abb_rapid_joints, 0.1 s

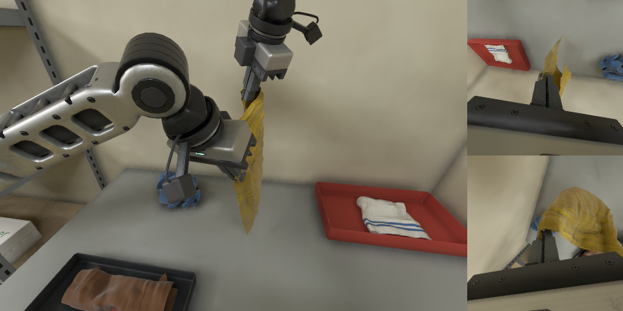R joints 136 19 -122 75 -57 67 115, 560 -83 401, 42 15 -90, -83 -33 -44, 2. L joints 87 21 -65 113 75 -87 57, 410 -43 301, 34 -42 -84, 57 80 -18, 2. Torso joints 417. Base. Head -6 32. Camera 129 -9 512, 85 -9 -52, -10 -100 0
T_ROB_R: MoveAbsJ [136.2,19.1,-121.8,75.4,-57.1,67.0,114.7], vmax, fine, tool0;
T_ROB_R: g_MoveTo 2.0;
T_ROB_L: MoveAbsJ [86.7,20.6,-65.2,113.4,75.3,-87.5,57.2], vmax, fine, tool0;
T_ROB_L: g_MoveTo 1.9;
Set_torso [416.6];
Set_base [0.0,0.0,0.0];
Set_head [-5.7,31.6];

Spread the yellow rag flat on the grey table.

T_ROB_R: MoveAbsJ [135.0,16.9,-123.0,73.4,-56.6,64.4,123.8], vmax, fine, tool0;
T_ROB_R: g_MoveTo 0.0;
T_ROB_L: MoveAbsJ [88.6,20.9,-64.0,111.0,79.4,-91.3,58.6], vmax, fine, tool0;
T_ROB_L: g_MoveTo 0.0;
